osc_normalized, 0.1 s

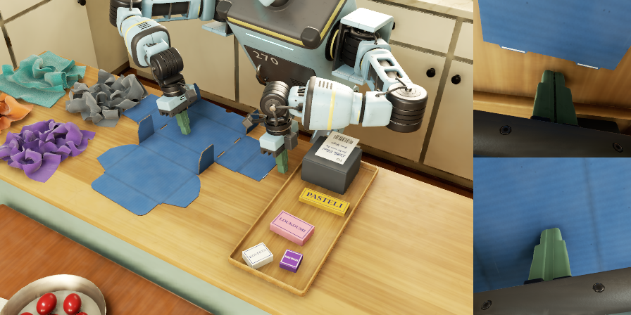R 500 -65 17, 1 24 -97, 100 0 1, 0. L 470 249 13, 0 15 -99, -100 0 0, 0. Base. Camera 1413 816 987, -60 -46 -65, -60 80 -1

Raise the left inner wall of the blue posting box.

[0.000, 0.000, 0.000, 0.000, 0.000, 0.000, 1.00, 0.000, 0.000, 0.000, 0.000, 0.000, 0.000, 0.91, 0.000, 0.000, 0.000]
